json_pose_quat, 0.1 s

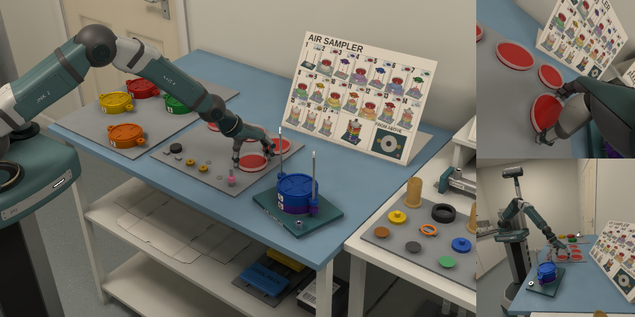R 370 598 25, 0 0 -100, 48 88 0, 81, tips 15 -1 124, 21 95 126, 4 95 125. Base. Camera 1337 -625 1085, -53 64 -56, 79 61 -6
{"arm": {"position": [0.370, 0.598, 0.025], "rotation": [0.001, -0.248, -0.969, 0.001], "gripper": 0.081, "thumb": [0.015, -0.001, 0.124], "index": [0.021, 0.095, 0.126], "middle": [0.004, 0.095, 0.125]}, "base": [0.000, 0.000, 0.000]}

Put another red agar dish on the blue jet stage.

{"arm": {"position": [0.371, 0.598, 0.035], "gripper": 0.066, "thumb": [0.015, 0.008, 0.125], "index": [0.021, 0.087, 0.127], "middle": [0.004, 0.092, 0.125]}}
